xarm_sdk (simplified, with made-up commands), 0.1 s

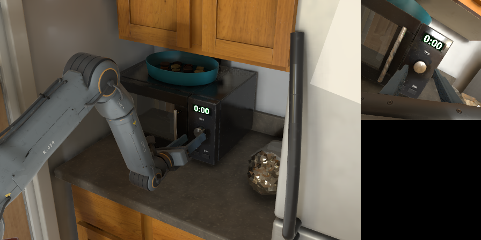R 617 584 1018, 72 70 1, 65 -67 35, 67. Camera 272 -750 1797, 20 87 -46, 98 -22 0
arm.set_servo_cartesian([617.0, 583.8, 1018.2, 89.1, -69.5, 135.2])
arm.set_gripper_position(444)

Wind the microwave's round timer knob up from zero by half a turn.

arm.set_servo_cartesian([617.6, 583.8, 1019.0, 88.1, -69.4, 136.2])
